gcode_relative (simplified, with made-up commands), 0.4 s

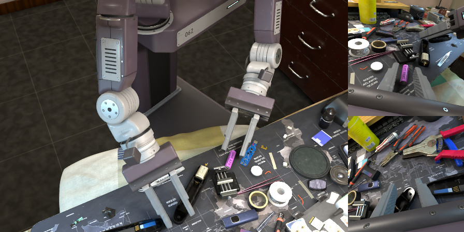R 495 -513 773, 73 -9 -68, -35 -90 -26, 41. L 476 -300 770, 34 -85 -41, -93 -37 0, 33. Camera 693 -736 1453, -44 46 -77, 72 70 1

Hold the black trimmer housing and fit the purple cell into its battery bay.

T1 G91 G1 X-0.7 Y-0.3 Z-5.9 A-0.1 B-0.1 C-0.2 S37.3
T2 G91 G1 X0.4 Y0.0 Z-9.4 A0.0 B0.0 C0.0 S27.0
